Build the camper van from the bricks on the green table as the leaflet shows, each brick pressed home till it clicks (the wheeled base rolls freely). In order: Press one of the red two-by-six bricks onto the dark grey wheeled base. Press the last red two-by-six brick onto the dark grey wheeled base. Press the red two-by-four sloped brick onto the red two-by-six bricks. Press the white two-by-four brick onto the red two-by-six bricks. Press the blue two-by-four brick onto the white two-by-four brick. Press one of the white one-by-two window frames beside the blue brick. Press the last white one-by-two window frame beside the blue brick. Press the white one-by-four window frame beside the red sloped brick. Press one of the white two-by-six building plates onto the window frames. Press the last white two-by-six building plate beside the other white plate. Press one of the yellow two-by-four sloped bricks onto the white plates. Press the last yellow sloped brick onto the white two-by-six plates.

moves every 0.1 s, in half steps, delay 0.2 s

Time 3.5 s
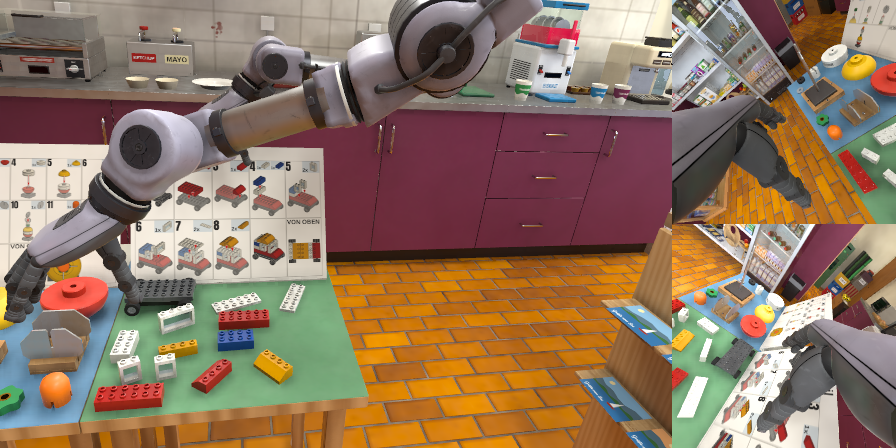C524 R445578486500600500402500482096t515488623i526605624m505606625r484606622l460602603e549528493 L427588379500600500598500518096t515512623i526395624m505394625r484394622l460398603e524507388

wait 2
Lr501511501l500502501
Lr504542494l505524507
Lr505562467l511553495
Lr503548448l512559467
Lr501519459l507535454
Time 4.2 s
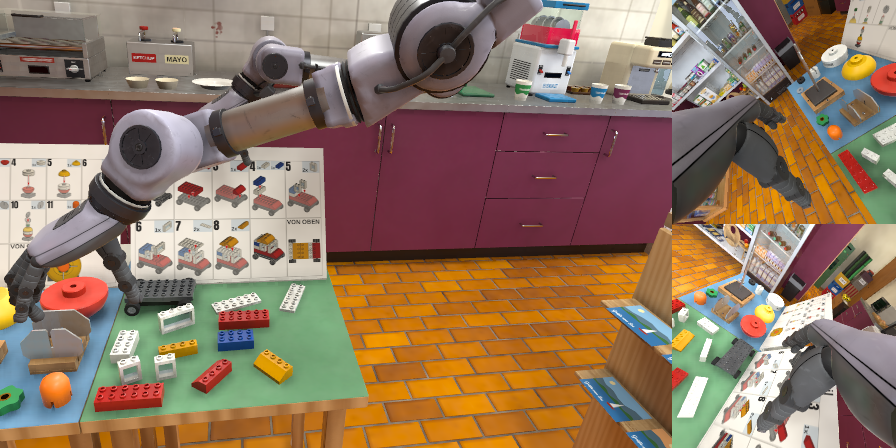C524 R445578486500600500402500482096t515488623i526605624m505606625r484606622l460602603e549528493 L427588379500600500598500518096t515512623i526395624m505394625r488440612l467428609e524507388

Lr500503479l501508468
Lr500500492l499498486
Ll500499494
R500498500 L504498491t500496501i500503501m500504500
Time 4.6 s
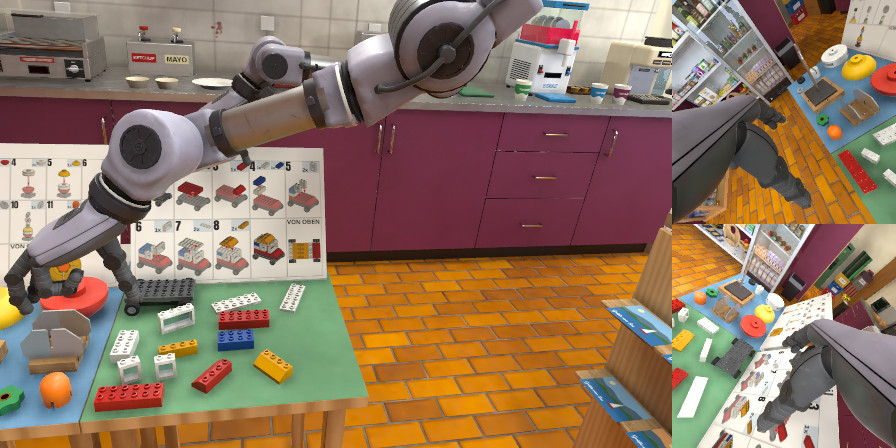C524 R445578486500600500402500482096t515488623i526605624m505606625r484606622l460602603e549528493 L427588379500600500598500518096t515512623i526395624m505394625r489460568l473462563e524507388

R500494500 L513498475500502500500t500493501i499507501m500507500
R500492500 L524498456500506500500t500491501i499510501m500510500
R500492500 L532496444500508500500t500490500i499510500m500510500
R500490500 L538492430500508500500t500490500i499509500m500510500
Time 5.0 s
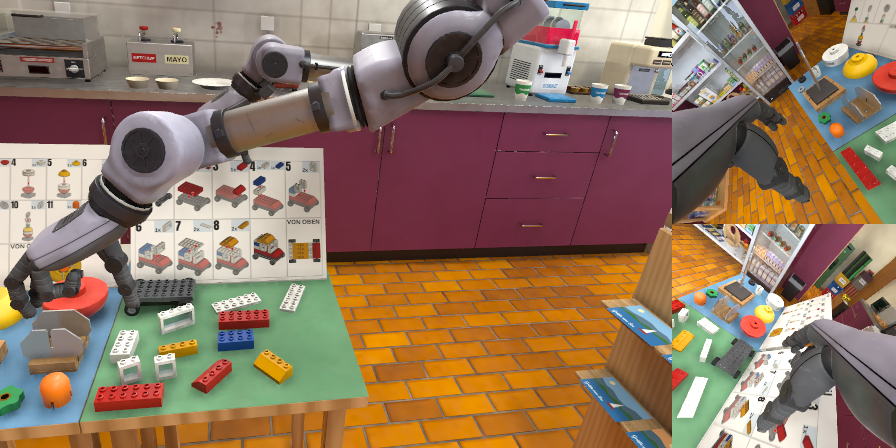C524 R445577486500600500402500482096t515488623i526605624m505606625r484606622l460602603e549528493 L430588374500600500599500516088t515505624i525403626m505401625r489460566l473462560e529511386

R500490500 L546492418500508500500t500490500i499509500m500511500
R501492498 L556492415500510500500t500490500i499510500m500511500
R500490500 L563490423501510498500t500489500i499510500m500511500
R500488500 L574490433501510498500t500499500i500499500m500501500
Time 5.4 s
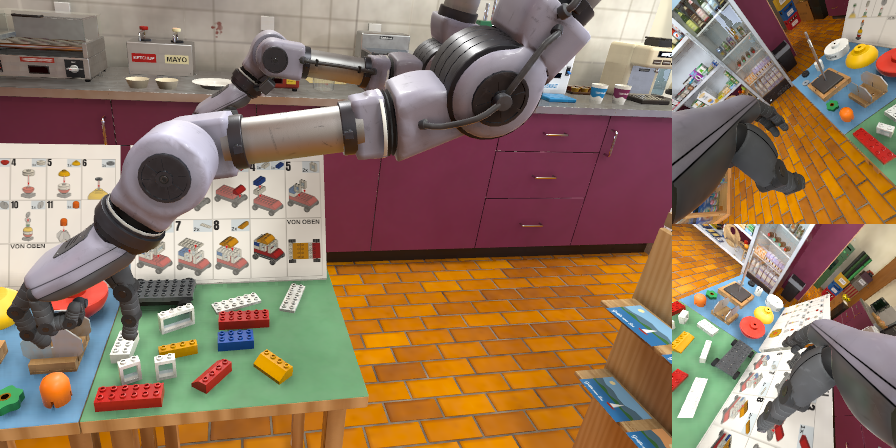C524 R445575486500600500402500482096t515488623i526605624m505606625r484606622l460602603e549528493 L440586357499600500600501510062t515492624i524415626m505415625r489460566l473462560e540519379

R500488500 L585488444500510500500t500488499i500504499m500505499r500500498l500500499
R502490501 L593490459500510500500t499500500i500503500m500502500r500500499l500501500
R502488501 L597490474501510498500t500498500i500505500m500504500r500500501
R500488500 L601490484501510498500t500495500i500503500m500503500r500500501
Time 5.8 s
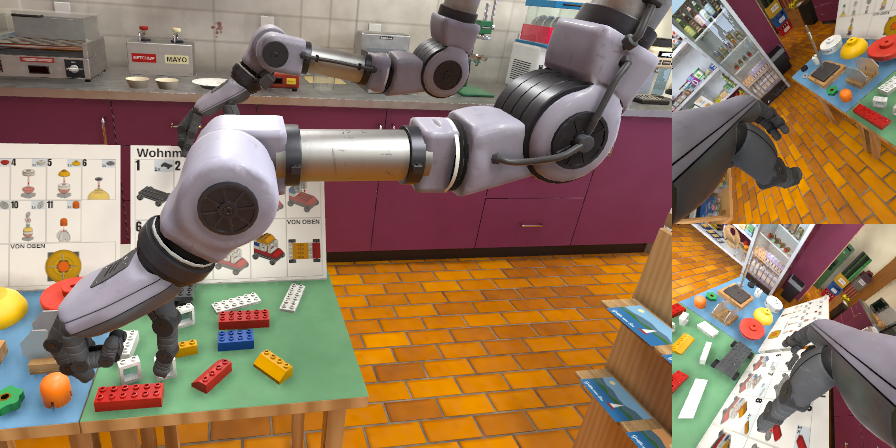C524 R445573486500600500402500482096t515488623i526605624m505606625r484606622l460602603e549528494 L458583345499600500600501502047t515483624i523421625m505422625r489460565l473462559e558526371

R500488500 L601490491501510498500t502479497i499509499m500509498r500500498l500500498
R500488500 L602490493501510498500t501500500i500501500m500501500r500500499l500499500
R500490500 L600490493501510498500t500506501m500498501r500500501
R498492499 L600490493500508500500
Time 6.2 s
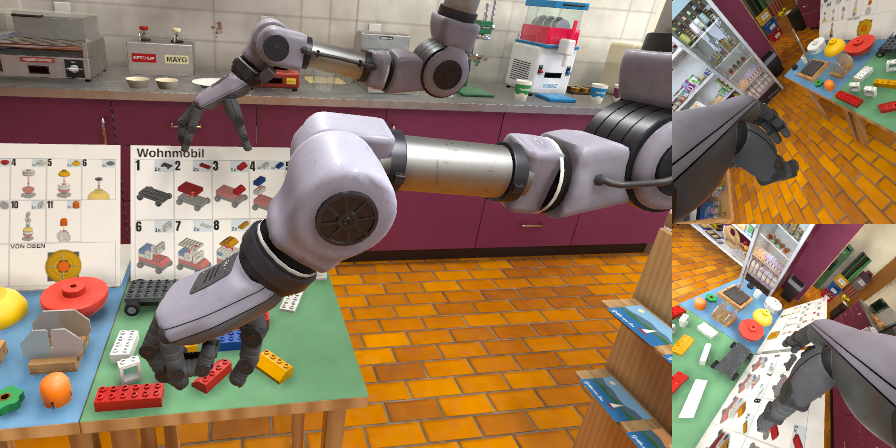C524 R445570486500600500402500482096t515488623i526605624m505606625r484606622l460602603e549528494 L480580343500600499600500494030t516472623i523427625m505428624r489460565l473463559e580529367

R498492499 L598490492502508501500r500500501
R500494500 L591492493503508499500
R500494500 L573494494501508498500
R500492500 L559494496501506498500
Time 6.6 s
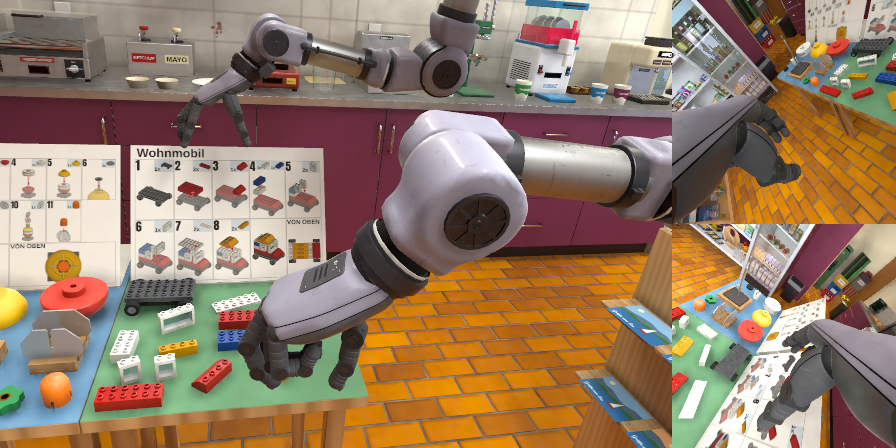C524 R445568486500600500402500482096t515488623i526605624m505606625r484606622l460602603e549528494 L501578341500600500599500487043t515482625i523424626m505424625r489460566l473462560e602525359

R500492500 L543496497500504500500
L528498497
hold
hold
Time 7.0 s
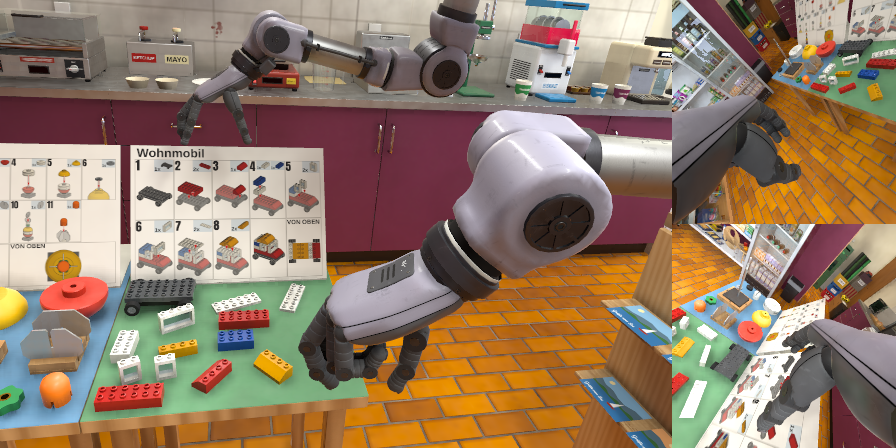C524 R445567486500600500402500482096t515488623i526605624m505606625r484606622l460602603e548528494 L511577341500600499599500484043t515482625i523424626m505424625r489460566l473462560e613520354

hold
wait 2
B500501495
B500501487
B500502479
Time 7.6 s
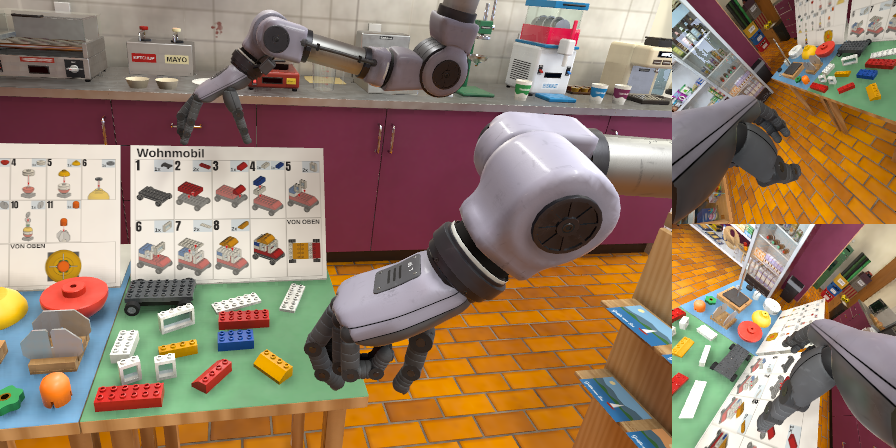C524 R445567486500600500402500482096t515488623i526605624m505606625r484606622l460602603e549528494 L511577341500600500599500484043t515482625i523424626m505424625r489460566l473462560e613520354

B500503471
B500505463
B500505455
B501506448
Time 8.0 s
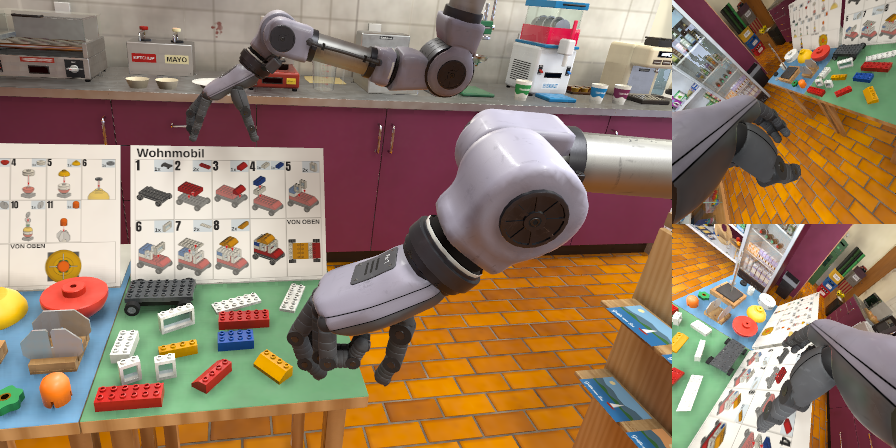C524 R449567495500600500401500489096t515488623i526605624m505606625r484606622l460602603e555528496 L505577345500600500597500477043t515482625i523424626m505424625r489460566l473462560e606520350

B501506443
B500507437
B500508431
B501508427
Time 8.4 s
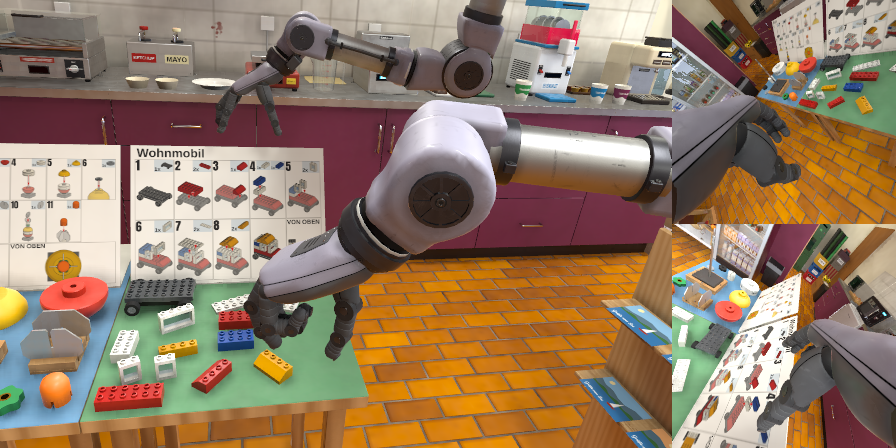C524 R461567512500600500400500505096t515488623i526605624m505606625r484606622l460602603e566528496 L492577355500600499592500461043t515482625i523424626m505424625r489460566l473462560e592520344

B501509422
B501509421
B501509418
B501509418
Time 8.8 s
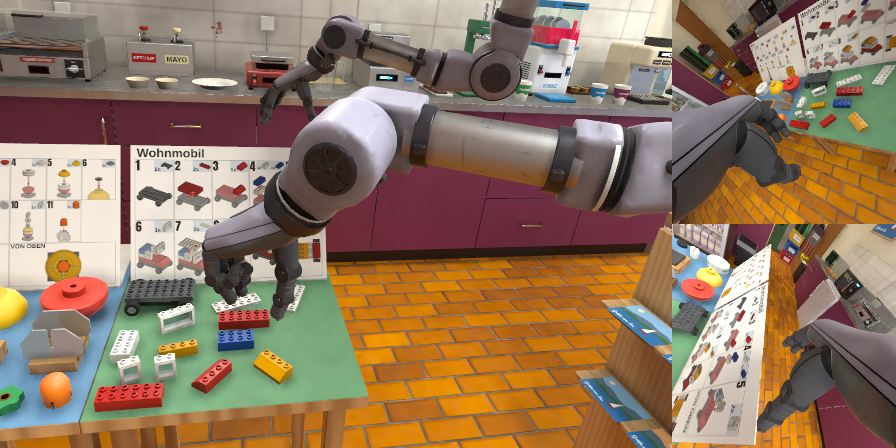C524 R483567533500600500404500527096t515488623i526605624m505606625r484606622l460602603e582528494 L478577373500600500581500442043t515482625i523424626m505424625r489460566l473462560e572520340

B500509417
B500509418
B501509419
B501509421
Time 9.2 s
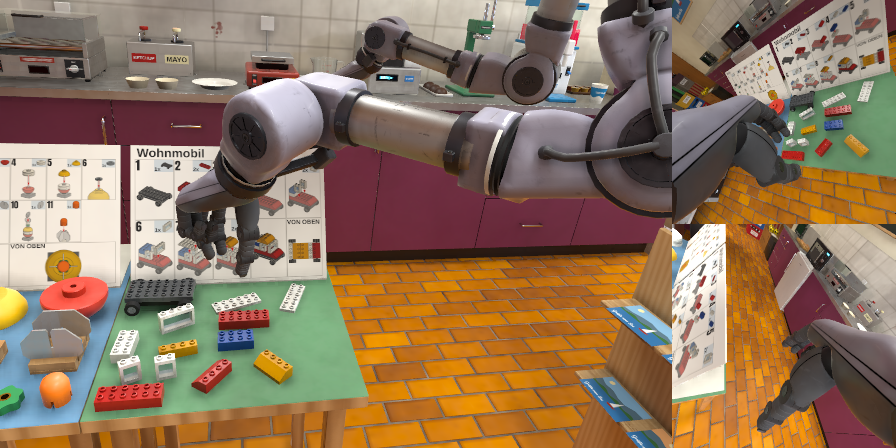C524 R512567550500600500413500550096t515488623i526605624m505606625r484606622l460602603e598528488 L467577396500600500564500424043t515482625i523424626m505424625r489460566l473462560e551520341

B501508426
B501508431
B500507435
B500507440
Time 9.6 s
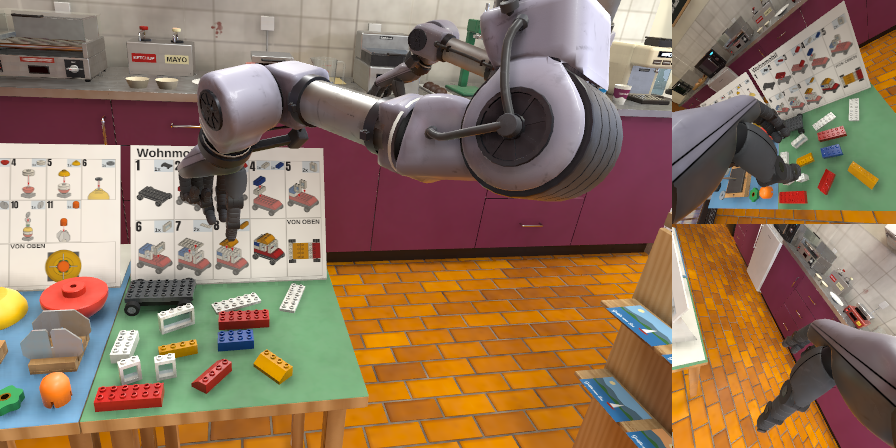C524 R541567559500600500427500569096t515488623i526605624m505606625r484606622l460602603e610528478 L463577420500600500545500411043t515482625i523424626m505424625r489460566l473462560e531520346

B500506445
B501505452
B500504461
B500504469
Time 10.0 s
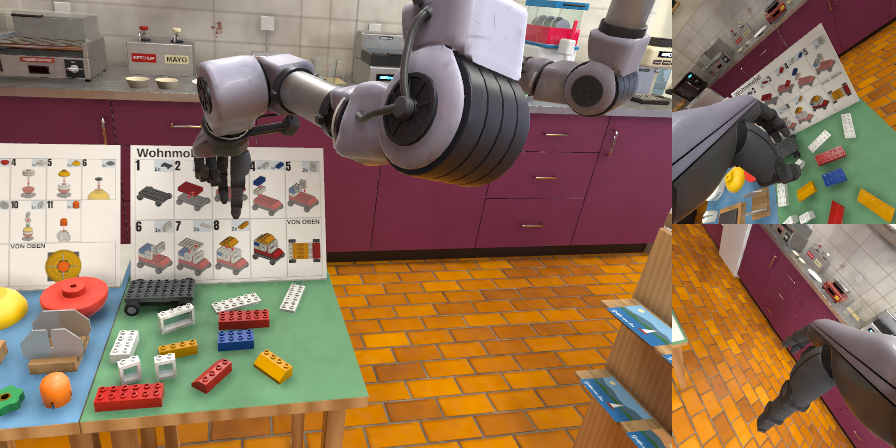C524 R565567560500600500441500581096t515488623i526605624m505606625r484606622l460602603e618528470 L463577437499600500528500404043t515482625i523424626m505424625r489460566l473462560e518520353

B500503477
B500502485
hold
hold
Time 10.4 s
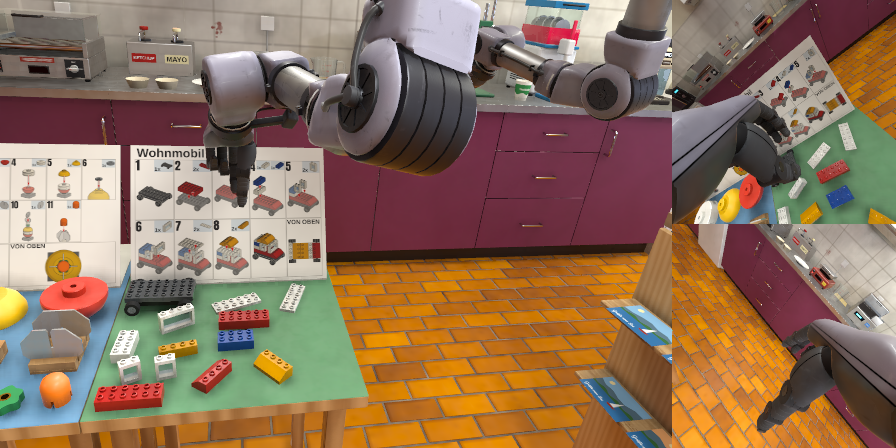C524 R576567560500600500448500585096t515488623i526605624m505606625r484606622l460602603e621528466 L464577446499600500520500402043t515482625i523424626m505424625r489460566l473462560e512520356

hold
hold
hold
R500504500 L500504500
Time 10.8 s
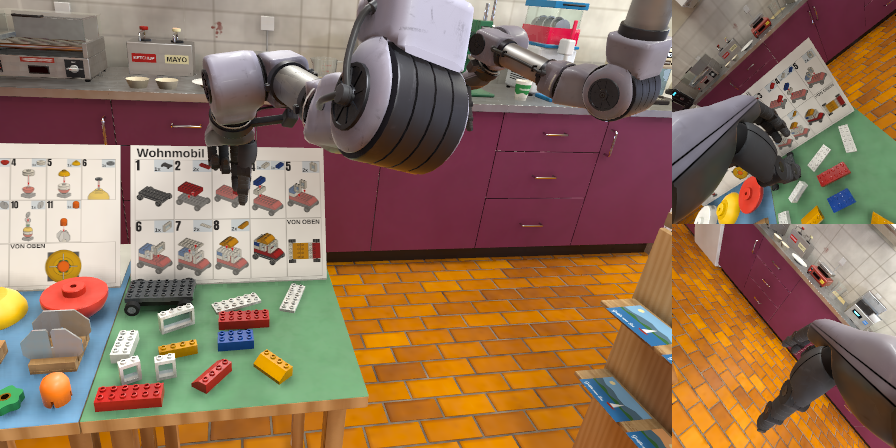C524 R577567560500600500448500586096t515488623i526605624m505606625r484606622l460602603e621528466 L464577447500600500519500402043t515482625i523424626m505424625r489460566l473462560e512520356

R500514500e500514500 L500514500e500514500
R500526500e500530500 L500526500e500530500
R500538500e500540500 L500538500e498540499
R500546500e500542500 L500546500e502542501
R500552500e501542498 L500550500e503544503
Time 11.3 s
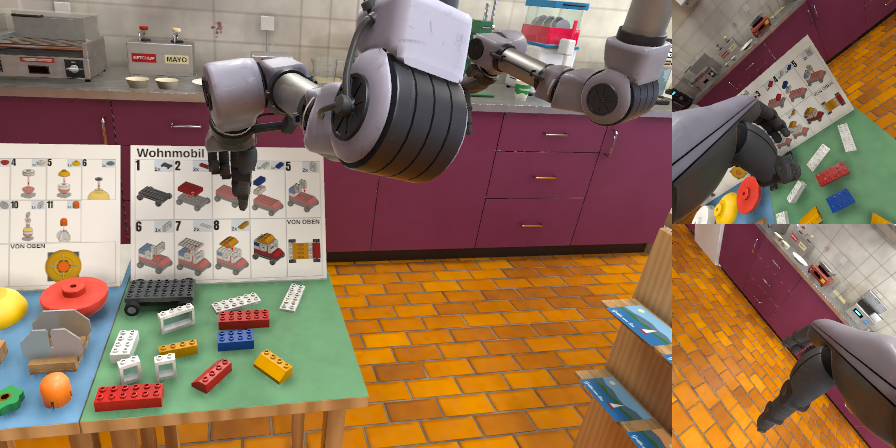C524 R577571560500600500448500586096t515488623i526605624m505606625r484606622l460602603e621533466 L464582447500600500519500402043t515482625i523424626m505424625r489460566l473462560e512526356

R500552500e501542498 L500550500e503544503
R500542500e500540500 L500544500e502540501
R500538500e500540500 L500540500e500540500
R500538500e500540500 L500538500e500540500
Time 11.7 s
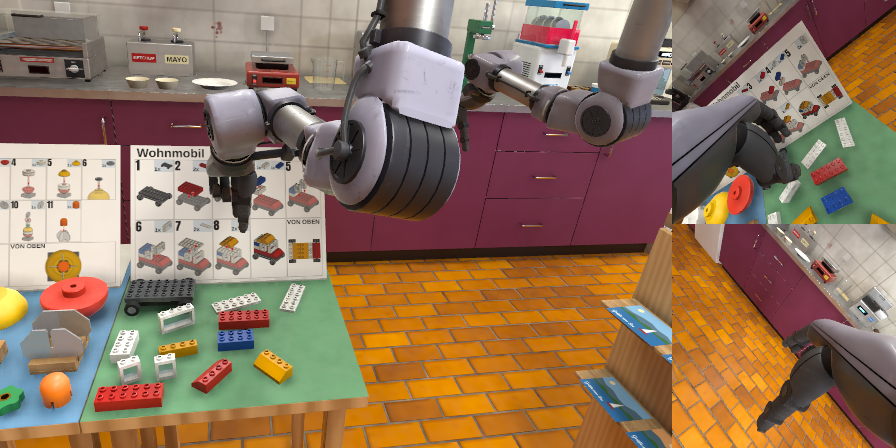C524 R577582560500600500448500586096t515488623i526605624m505606625r484606622l460602603e621542465 L464592447500600500519500402043t515482625i523424626m505424625r489460566l473462560e513535357

R500542500e500542500 L500540500e500540500
R500542500e500542500 L500542500e500542500
R500540500e500542500 L500542500e500542500
R500540500e500542500 L500542500e500542500
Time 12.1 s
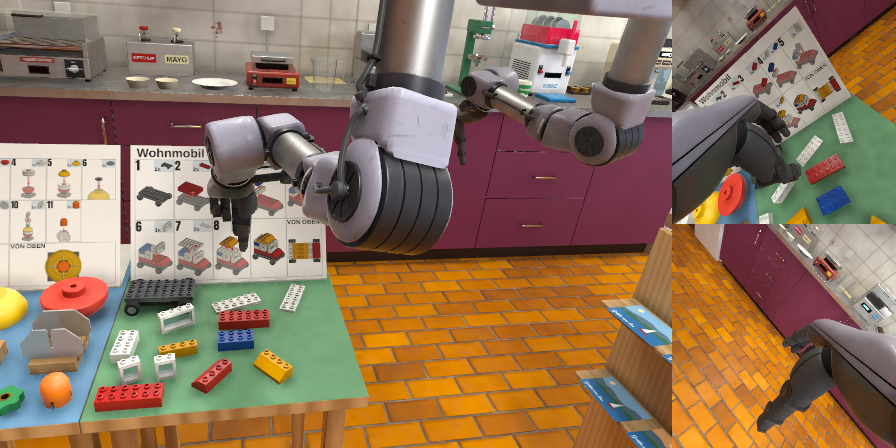C524 R577591560500600500448500586096t515488623i526605624m505606625r484606622l460602603e621551465 L464601447500600500519500402043t515482625i523424626m505424625r489460566l473462560e513544357

R500538500e500540500 L500538500e500540500
R500540500e500540500 L500540500e500540500
R500540500e500540500 L500538500e500540500
R500540500e500542500 L500540500e500542500
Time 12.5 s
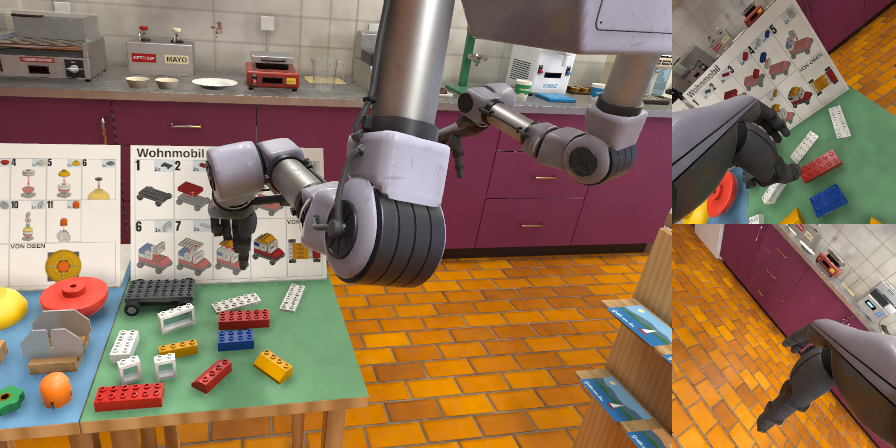C524 R577600560500600500448500586096t515488623i526605624m505606625r484606622l460602603e621560465 L464610447500600500519500402043t515482625i523424626m505424625r489460566l473462560e513553357

R500540500e500542500 L500538500e498542499
R500534500e502542501 L500534500e497540497
R500524500e502536501 L500526500e497534497
R500510500e502518501 L500512500e497518497
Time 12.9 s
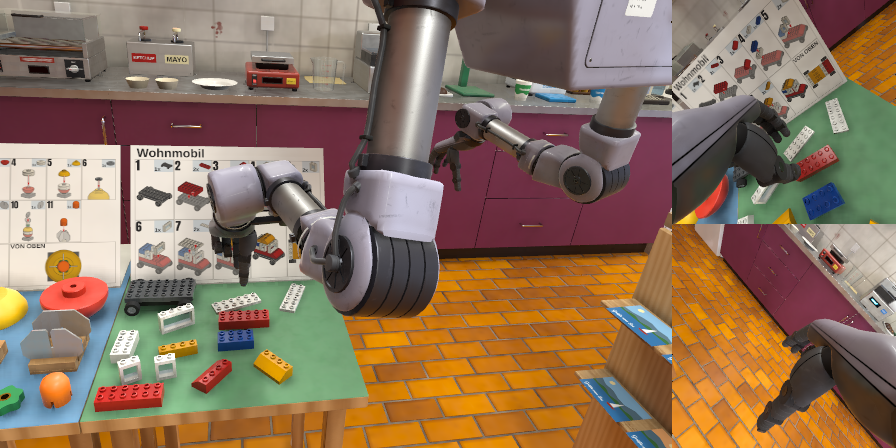C524 R577609560500600500448500586096t515488623i526605624m505606625r484606622l460602603e621569465 L464619447500600500519500402043t515482625i523424626m505424625r489460566l473462560e512562357

hold
R500502500
hold
hold
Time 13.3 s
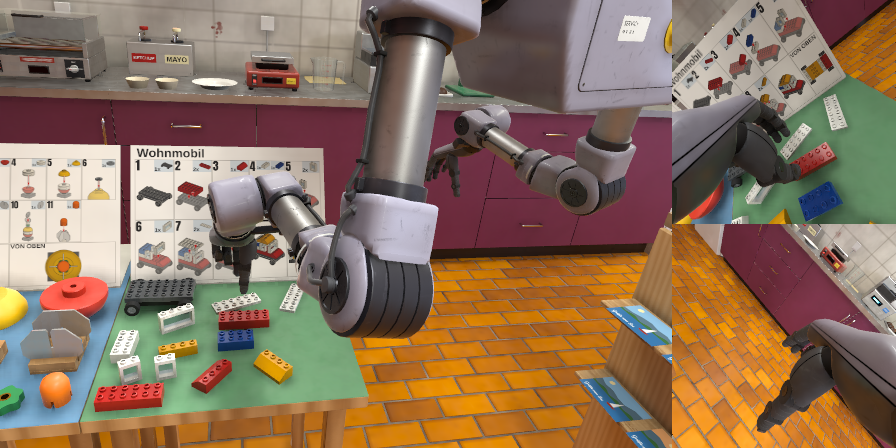C524 R577610560500600500448500586096t515488623i526605624m505606625r484606622l460602603e621571466 L464621447500600500519500402043t515482625i523424626m505424625r489460566l473462560e512564356

L498520504
L499540508
L498556510501502498500
L497564512
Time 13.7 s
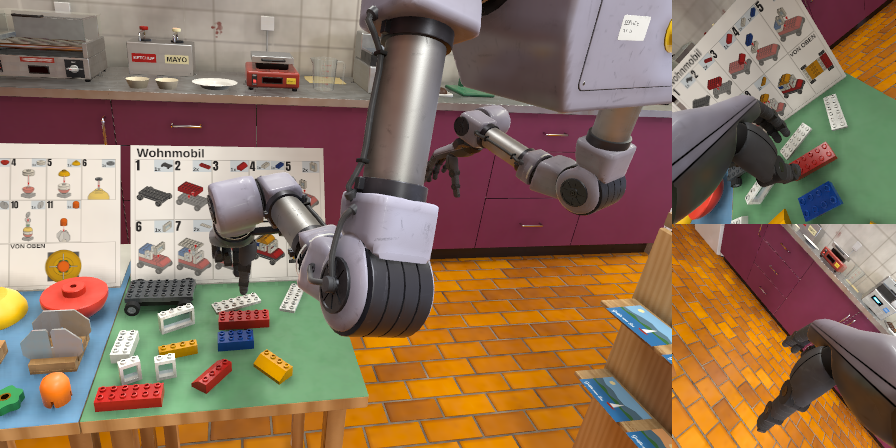C524 R577611560500600500448500586096t515488623i526605624m505606625r484606622l460602603e621571465 L464624447500600500519500402043t515482625i523424626m505424625r489460566l473462560e513565358

L496556509500502500500
L499540506
L502522501
hold
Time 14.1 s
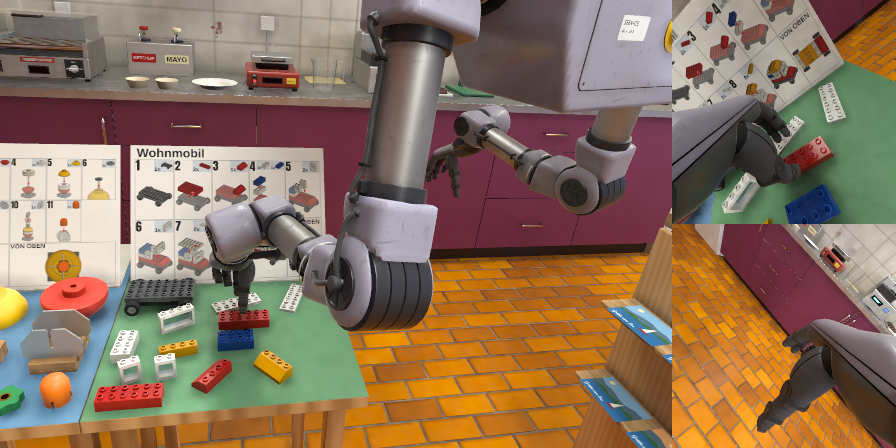C524 R577611560500600500448500586096t515488623i526605624m505606625r484606622l460602603e621571465 L463636450501600500518500402043t515482625i523424626m505424625r489460566l473462560e514568364

L500502500
hold
hold
hold
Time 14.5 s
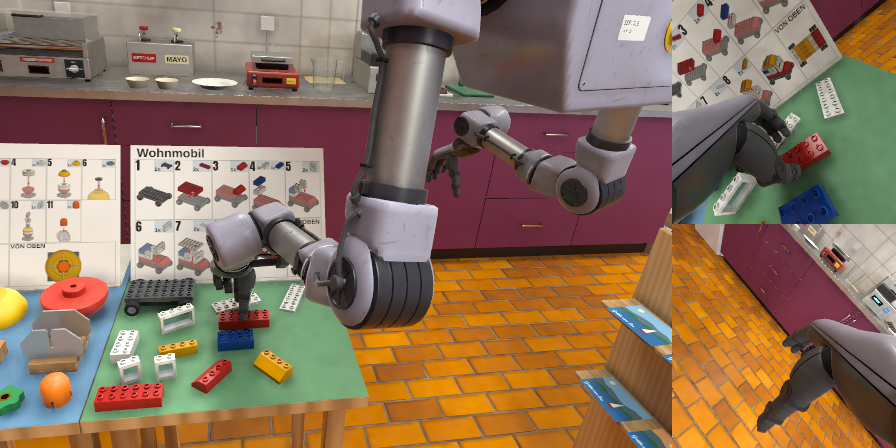C524 R577611560500600500448500586096t515488623i526605624m505606625r484606622l460602603e621571465 L463638450500600500518500402043t515482625i523424626m505424625r489460566l473462560e514568365

L500514500
L500528500499498502500t500497500i500502500m500502500
L500530500t500494500i499505500m500505500
L500526500t500499500i499505500m500505500
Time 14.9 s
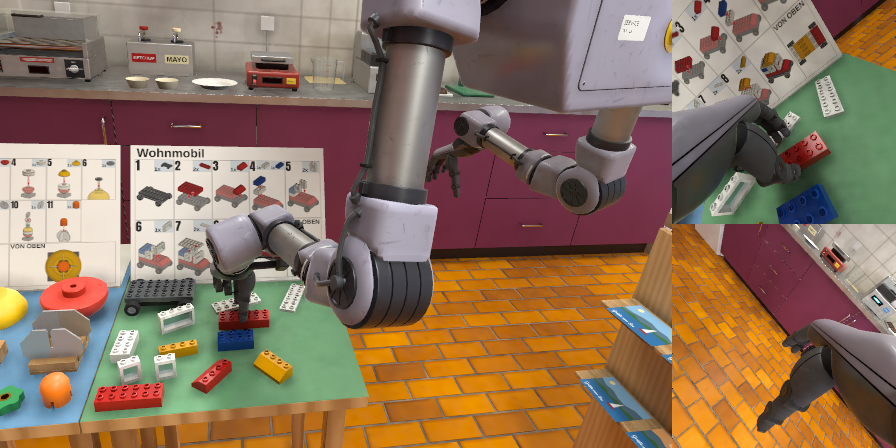C524 R577611560500600500448500586096t515488623i526605624m505606625r484606622l460602603e621571465 L463641450500600500519500402042t515481625i523424626m505425625r489460566l473462560e515568366

L498516499i499506500m500505500
Li499506500m500505500
Li499506500m500505500
Li499506500m500505500
